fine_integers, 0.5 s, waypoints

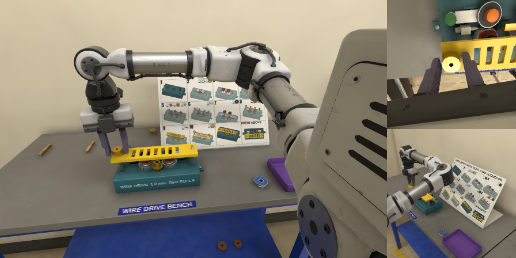R 587 345 124, 1 0 -100, 14 -99 0, 34. Base. Camera 143 184 412, 88 -9 -47, -11 -99 -1
58729,34550,12439,31295,2251,176,3431,0,0,0

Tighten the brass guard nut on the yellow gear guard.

58734,34562,12384,25445,18343,62,3431,-3,-5,-1
